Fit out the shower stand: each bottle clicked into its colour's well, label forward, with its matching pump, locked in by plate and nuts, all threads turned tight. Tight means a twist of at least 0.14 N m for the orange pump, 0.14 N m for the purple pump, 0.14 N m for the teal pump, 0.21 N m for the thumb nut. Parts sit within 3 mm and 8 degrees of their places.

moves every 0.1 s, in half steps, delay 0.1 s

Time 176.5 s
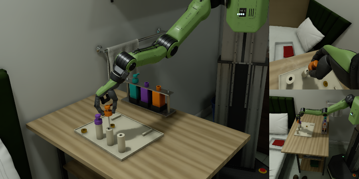C523 R466646532509599486401510507027t514526624i524567625m505568625r490543556e536598594

R590466514508490499500t503524492i498487496
R604476519506486500500
R613478524504484500500
R619480528503482501500t502523493
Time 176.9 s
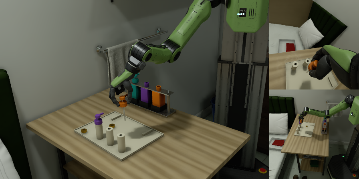C523 R485639536509599491400509501027t514526624i523567625m505568625r490543556e540607601

R622478531501478502500
R623478533501474502500
R624478535501470502500
R623478537498468501500
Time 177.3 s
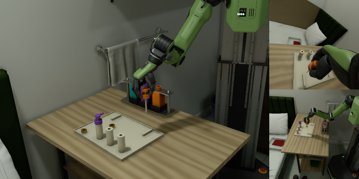C523 R509634543508599493401507485027t514526624i523567625m505568625r490543556e548617613

R621476540496466501500
R618474543496464501500
R613474545497466499500
R601476543497470499500
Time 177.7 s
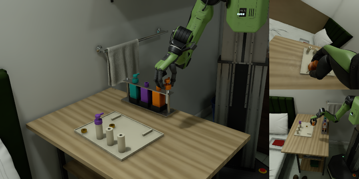C523 R533629552507599492408504462027t514526624i523567625m505568625r490543556e558624623

R578480533497476497500
R554486522497484497500
R528494510
hold
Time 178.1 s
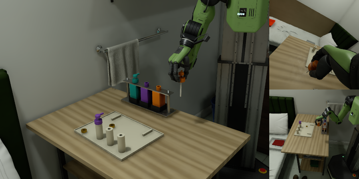C523 R548625558509599491414503449027t514526624i523567625m505568625r490543556e566628628

hold
hold
R502498499
R502490499e502490499
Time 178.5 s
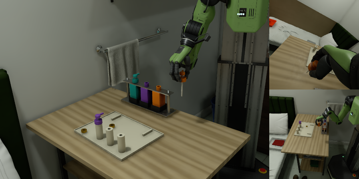C523 R548625558510599491414504449027t514526624i523567625m505568625r490543556e567628628

R500478500e500478500
R500472500e501470502
R500478500e501476502
hold
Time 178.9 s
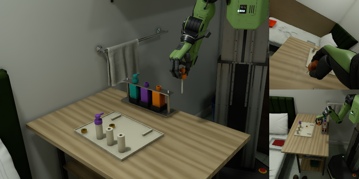C523 R548621558510599491414504449027t514526624i523567625m505568625r490543556e567624628

Rt504523493
hold
hold
hold
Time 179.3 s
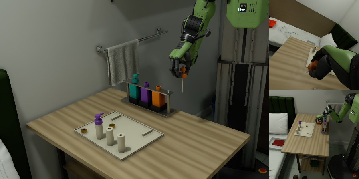C523 R548620558510599491414504449027t515525624i523567625m505567625r490543556e568623628

B500500498
B500500487
B500500470
R499500503 B500500452
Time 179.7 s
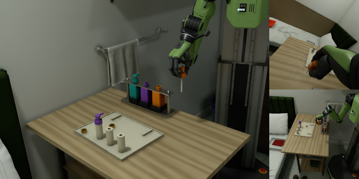C523 R547620560510599491413504451027t515525624i523567625m505567625r490543556e568623629

B500500439
R499500503500500500500 B500500432
Rt501523493 B500500430
B500500435
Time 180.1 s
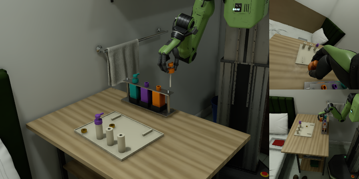C523 R536620578508599490406504467027t515525624i523567625m505567625r490543556e569623641

B500500444
B500500457
Ri499488497 B500500474
hold
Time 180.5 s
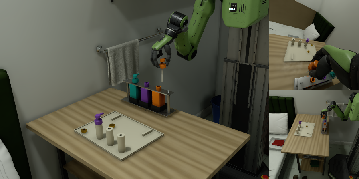C523 R530620594506599488402504481027t514525624i523567625m505567625r490543556e572623653

R501498497
hold
hold
Rt502521494i498489497m501489496
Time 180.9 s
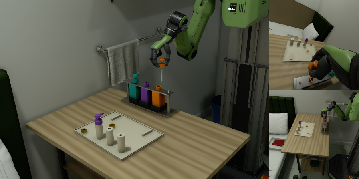C523 R530620595506599488402504482027t514525624i524567625m505568625r490543556e572623653

hold
hold
R493514503502504499500
R485530510502510499500
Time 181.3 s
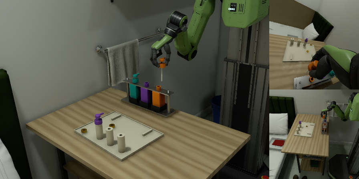C523 R530620595506599488402504482027t514525624i524567625m507568625r490543556e572623653

R484538536501522497500t503521494
R491536558499534498500
R495528558499532498500
R498520544499524498500
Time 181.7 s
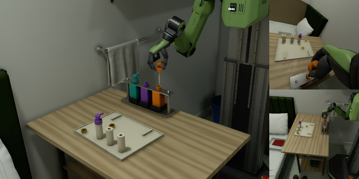C523 R527628603506599488400506499027t515525624i524567625m507568625r490543556e572621664

R498510522500514500500
hold
R500500500502500499500
hold
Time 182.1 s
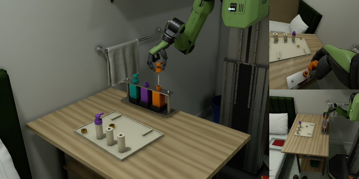C523 R527630607505599487400506508027t515525624i524567625m507568625r490543556e572619671

hold
R500508500500496500500
R499520498501492502500
R500536500502490499500
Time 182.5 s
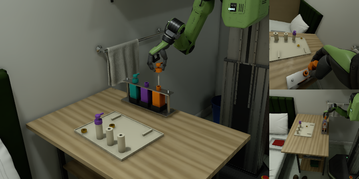C523 R527631607506599488400506506027t515525624i524567625m507568625r490543556e572619671

R500548500502490499500
R500558500499492498500
R500560500497494499500
R500554500497496499500
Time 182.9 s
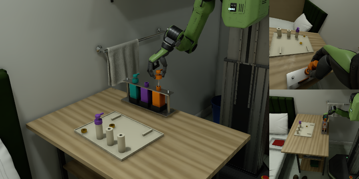C523 R527641607507599489400507499027t515525624i524567625m507568625r490543556e577619675

R500546500499496498500
R500536500499496498500
R500528500
R500522500
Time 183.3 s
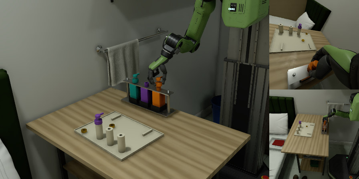C523 R527650607509599488400509496027t515525624i524567625m507568625r490543556e581619677

R500518500
R500510500500500500500
hold
Rt503523493m499489496
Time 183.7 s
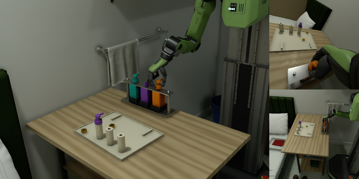C523 R526653607509599487400509496027t515525624i524567625m506567625r490543556e583619678

hold
Rt503518496i499492498m499492497
Rt501506499i500497499m500497499
Rt500499500i500501500m501501500
Rt500498500i500502500m501502500
Rt500497500i500503500m501503500
Rt500496500i500504500m500504500
R502500499500500500500t500491500i500510500m500511500r500498504
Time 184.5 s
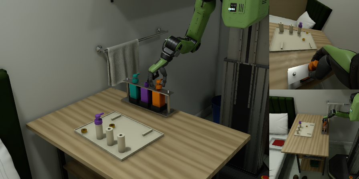C523 R526653607510599488401509496034t515521624i524570625m507570625r490543556e583619678

Rt500493500m499509500r500499505
Rr500499505
R500500500t500499500m500501500r500499505
Rr500499505
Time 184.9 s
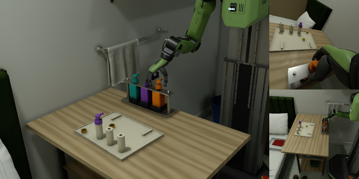C523 R527653607510599488401509496050t515514624i524579625m506580625r490542561e583619678

Rr500499504
hold
hold
R501486491508474510500
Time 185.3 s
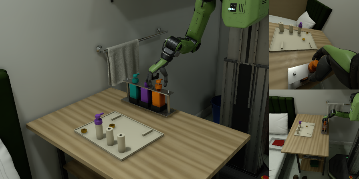C523 R527653607510599488401509496050t515514624i524579625m507580625r490540566e583619678

R502474484514452518500
R499464486513462516500
R494464491507486508500
R487474479501498502500
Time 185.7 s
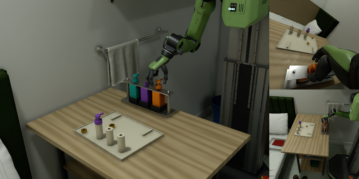C523 R526648605503600496404502473050t515514624i524579625m507579625r490540566e582619678

R481490464497498499500
R470500462499500498500
R460500475503502501500
R455500494503504503500
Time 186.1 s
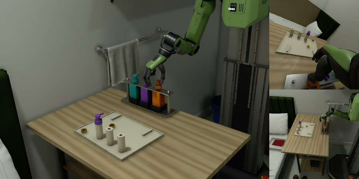C523 R521646599503600497404502473050t515514624i524579625m507579625r490540566e579621670

R456500513507504506500
R465498531509506505500
R477498544509506505500
R497498546507504506500
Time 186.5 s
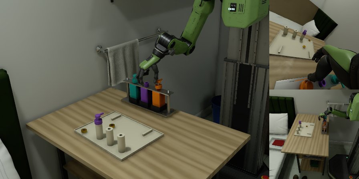C523 R513645603500600501403500477050t515514624i524579625m507579625r490540566e573620669

R514498546504502505500
R532500537
R541500522497498499500
R546500501494496496500
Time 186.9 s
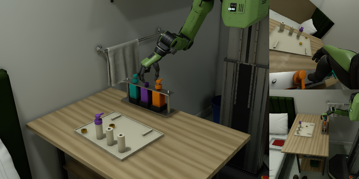C523 R517645611497600504403498478050t515514624i524579625m507579625r490540566e573616680

R545502484493496494500
R534502467493494492500
R521502455491494493500
R501502450t502499500
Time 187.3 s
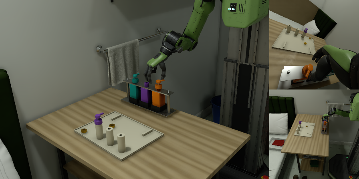C523 R525646607501600498403501474049t514515624i524579625m507579625r490540566e579617680

R485502452497498497500
R469500465
R456500481503502501500
R451500500506504504500t502501501
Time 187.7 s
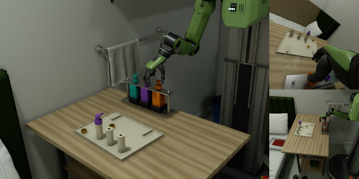C523 R521646599503600496404502473052t514512624i524579625m507579625r490540566e579621669

R455500518507506506500t502502501
R468500534509506505500t501504500
R482500546509506505500
R503500551507504506500t498504499
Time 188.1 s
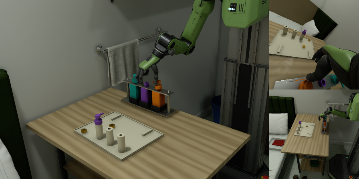C523 R513646603499600502403500477051t518513625i524579625m507579625r490540566e573620669

R520500546t497502500
R537502533500498500500t496500500
R545502516497498497500t496498500
R546502497494496496500
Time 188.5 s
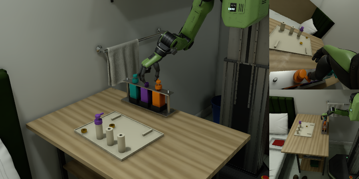C523 R517646611498600503403499477046t516518624i524579625m507579625r490540566e573616680

R543502478491494495500t498496500
R530502462491494493500t499496500
R516502453491494495500t501495500
R495500450494496496500
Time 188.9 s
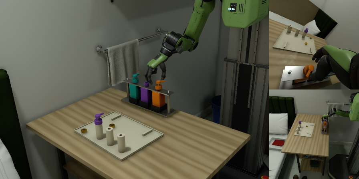C523 R525646606502600497403501474049t512516624i524579625m507579625r490540566e580618679

R478500455t503497501
R462500470500502500500t504499501
R454500486503502503500t504502501
R454500508506504504500
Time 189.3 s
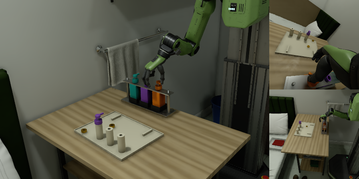C523 R520647599503600496404501474055t514509625i524579625m507579625r490540566e579621669

R458500523509506505500t502505500
R473500539509506505500t501506499
R486500546509504505500t499506499
R503500544506502504500t498505499
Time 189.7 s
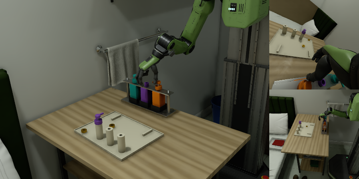C523 R513647604499600502403500477051t519514625i524579625m507579625r490540566e573619670

R512500536503502503500t496502500
R518500523
R517502515t496498500
R514500507t497497500
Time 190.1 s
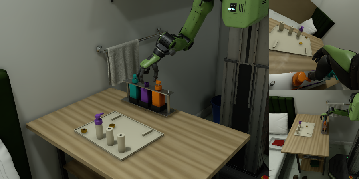C523 R515647611497600504402498478046t516518624i524579625m507579625r490540566e573616679

R511500506t498496500
R510500504500500500500t499496500
R510500503t499495500
hold
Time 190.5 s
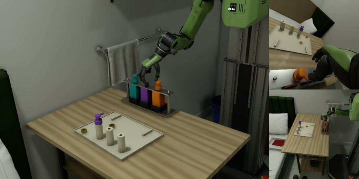C523 R517647612498600504402499478048t514517624i524579625m507579625r490540566e574615681

R502500499t500496501
R493498499t500496501
R488492496t501497501
R487478494503502503500t501499500
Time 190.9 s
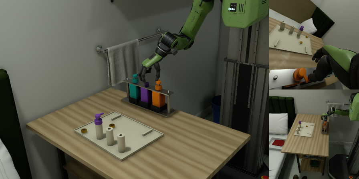C523 R516646612498600504402498478052t514512625i524579625m507579625r490540566e574615681

R491468495505500502500t501502500
R503476492508488503500
R518494491510474503500
R534504488515456505500
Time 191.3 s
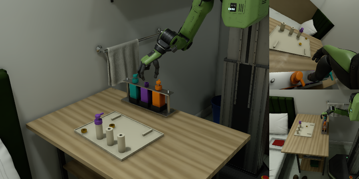C523 R516642611495600508404498473051t514513625i524579625m507579625r490540566e571615679

R544504487520444507500
R548502485523438510500
R543500485522440513500
R533500487516452513500
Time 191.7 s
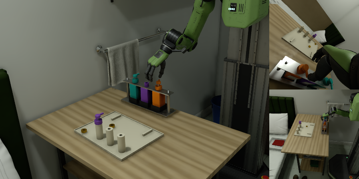C523 R524642608484597518422499438051t515514625i524579625m507579625r490540566e578618679

R522500491510468509500
R511500496506484504500
R506500498503494501500
hold
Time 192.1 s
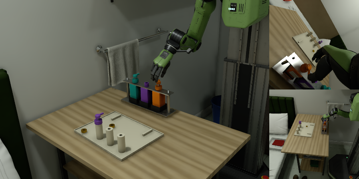C523 R527642607475594521436500423051t515514625i524579625m507579625r490540566e584619679

hold
hold
R500508500t500497499i499504500m500504500
R500516500499500498500
R500528500
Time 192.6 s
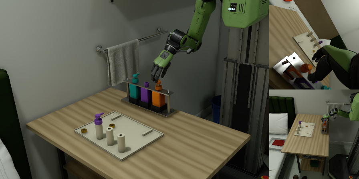C523 R527643607475595521436500423054t514512624i524581625m507581625r490540566e584619679

R500536500497500497500
R500540500
R500538500497500497500
R500530500
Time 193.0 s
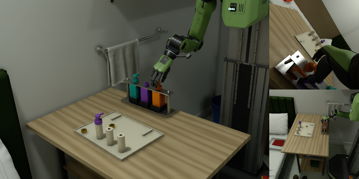C523 R527650607477595519436500423057t514511624i523583625m507583625r490540566e587619680

R500520500
R500508500
hold
hold
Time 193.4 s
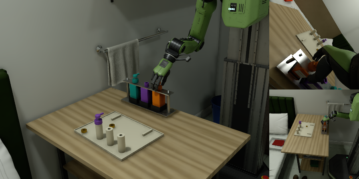C523 R527654607478596519436500423057t514511624i523583625m507583625r490540566e588619680

Rt501506500i500496500m500496500
Rt501513500i500488500m500488500
Rt501513500i500488500m500488500
Rt500511500i500488500m500488500
Rt500507500i500495500m500495500
